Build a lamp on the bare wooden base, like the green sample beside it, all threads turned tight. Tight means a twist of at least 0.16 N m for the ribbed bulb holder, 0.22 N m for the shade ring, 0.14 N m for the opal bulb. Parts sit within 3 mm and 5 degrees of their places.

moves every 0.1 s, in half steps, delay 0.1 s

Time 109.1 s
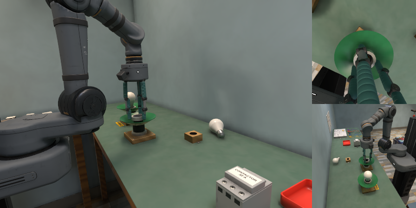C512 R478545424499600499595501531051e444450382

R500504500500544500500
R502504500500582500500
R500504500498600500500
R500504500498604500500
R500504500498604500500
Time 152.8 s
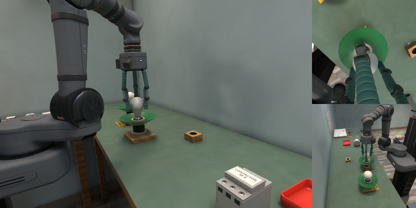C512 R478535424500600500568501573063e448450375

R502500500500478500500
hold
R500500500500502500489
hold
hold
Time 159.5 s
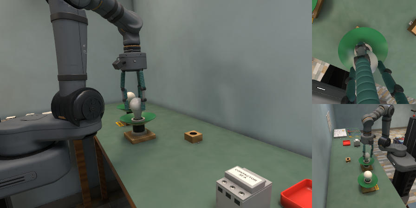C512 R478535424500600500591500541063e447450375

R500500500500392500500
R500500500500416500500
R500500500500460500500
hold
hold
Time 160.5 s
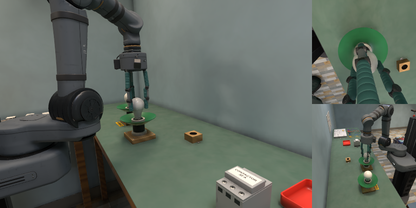C512 R478535424500600500554500584055e448450374

hold
R500500500500524500500
R500500500500566500500
R500500500500598500500
R500500500500608500500
R500500500500608500500
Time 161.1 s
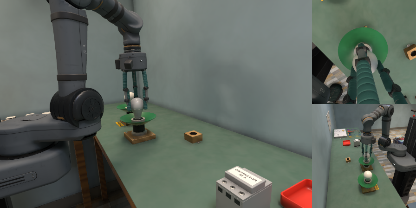C512 R478535424500600500589500545055e447450375

R500500500500608500500e501500502
R500500500500608500500
R500500500500608500500
R500500500500610500500
R500500500500608500500
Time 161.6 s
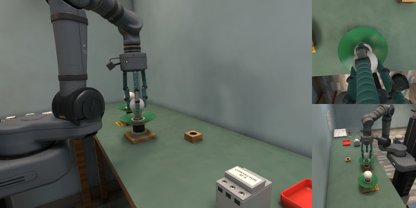C512 R478535424500600499585500447055e446450376

R500500500500608500500
R500500500500608500500
R500500500500608500500
R500500500500608500500
R500500500500608498500
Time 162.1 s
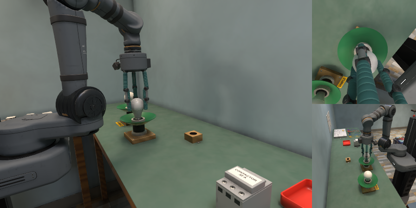C512 R478536424499600499500499400055e443450378

R500500500500608498500
R500500500500608500500
R500500500500608500500e490502508
R500500500500608500500
R500500500500608500500
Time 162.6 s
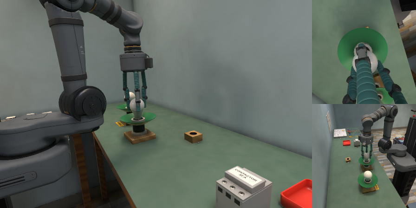C512 R478536424499600500415499448055e440450381

R500500500498610500500
R500500500499608498500
R500500500500610498500
R500500500500606500500
R500500500498584500500e491500512
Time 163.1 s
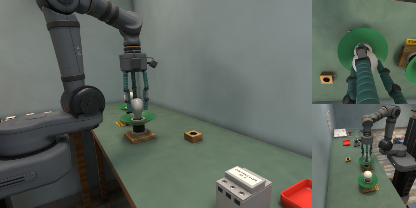C512 R478536424500600500417500555055e434451386

R500498500498540500500
R500498500500510500500
hold
hold
R500498500500500500510
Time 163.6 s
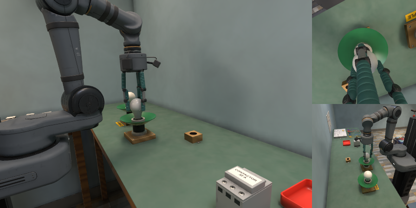C512 R478536424500600500428500569055e434451386

R500498500500500500508
hold
hold
R500502500500474500500
R500500500500432500500
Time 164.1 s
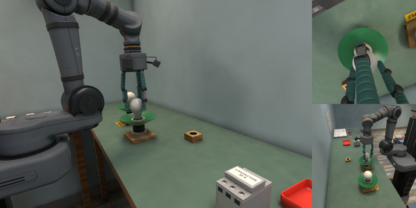C512 R478536424500600500423500564063e434451386

R500500500500402500500
R500500500500392500500
R500500500500392500500
R500500500500392500500
R500500500500392502500
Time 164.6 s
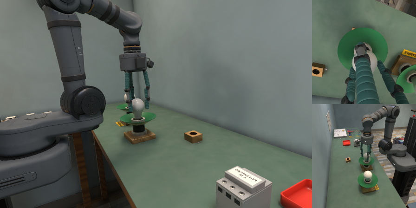C512 R478536424500600499402500482063e438451382

R500500500500392502500
R500500500502394500500
R500500500502392500500
R500500498500394500500
R500500500500394500500
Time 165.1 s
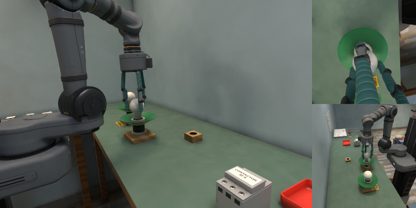C512 R478536424500600500463500407063e442450379

R500500500500392500500
R500500500500392502500
R500500500500392502500
R500500500500394500500
R500500500500392500500
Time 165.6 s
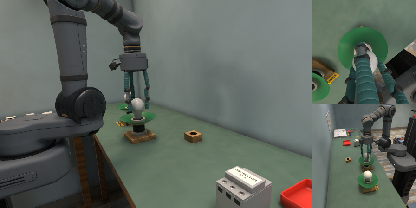C512 R478536424500600499560500420063e445450376

R500500500500392500500
R500500500500392502500
R500500500500392502500
R500500500500392500500
R500500500500392500500
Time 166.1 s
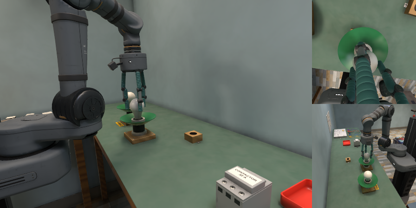C512 R478536424500600499598500519063e447450375

R500500500500394500500
R500500500500392500500
R500500500500392500500
R500500500500392500500
R500500500500418500500
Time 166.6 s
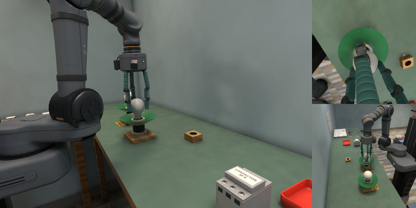C512 R478536424500600500536500593063e448451374

R500500500500460500500
hold
hold
R500500500500500500489
hold
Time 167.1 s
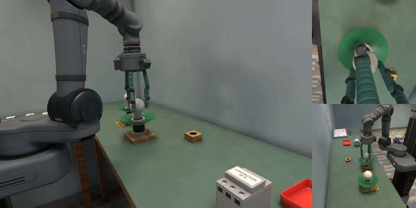C512 R478536424500600500519500598063e448451374

hold
hold
R500500500500526500500
R500500500500568500500
R500500500500596500500
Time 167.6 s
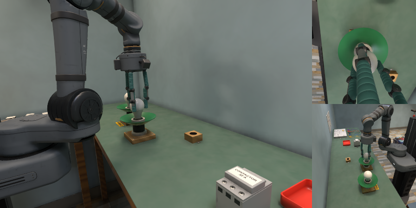C512 R478536424500600500533500594055e448451374

R500500500500604500500
R500500500500606500500
R500500500500606500500
R500500500500606500500e502500500
R500500500500606500500
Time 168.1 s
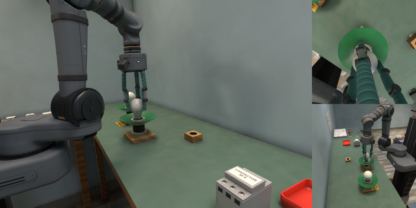C512 R478536424500600499597500524055e447450375

R500500500500606500500
R500500500500608500500
R500500500500606500500
R500500500500606500500
R500500500500606500500
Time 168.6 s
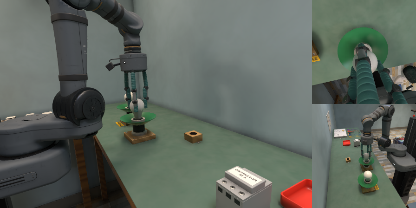C512 R478536424500600499573500431055e446450376

R500500500500606500500
R500500500500606500500
R500500500500606500500
R500500500500606498500
R500500500500606498500
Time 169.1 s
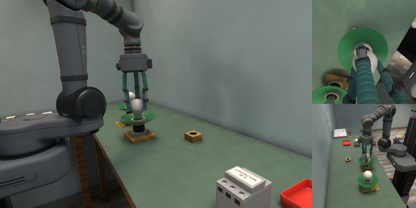C512 R478536424499600500481500402055e443450378

R500500500500606500500
R500500500500606500500e492500508
R500500500500598500500
R500500500500586500500
R500500502498580500500
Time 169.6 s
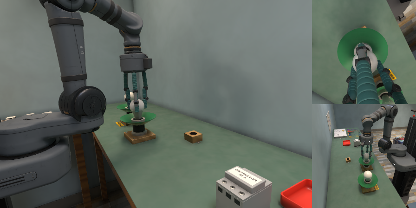C512 R478536424500600500406500465055e439450381

R500500500500578500500
R500500500500578500500
R500500500498578500500
R500500500498564500500
R500500500500538500500
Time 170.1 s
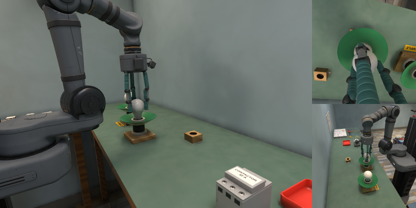C512 R478536424500600500404500527056e436450384

R500500500500518500500
hold
hold
hold
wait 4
R500502500500504500512
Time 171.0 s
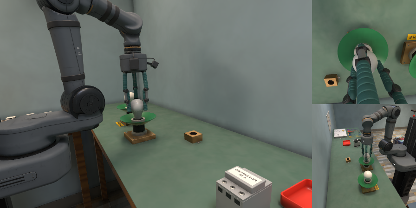C512 R478536424500600500407500537055e436450385

hold
hold
hold
hold
hold
R500486500500496500500
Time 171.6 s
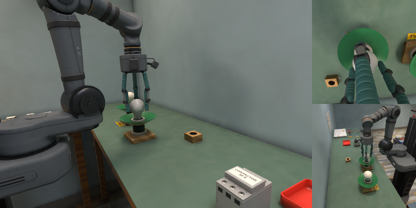C512 R478537424500600500408500539068e436450385

R500460500500488498500
R494444500498484493500
R483444504496482484500e477504476
R480456507493484480532e488506466
R482472506492488482500e518502459
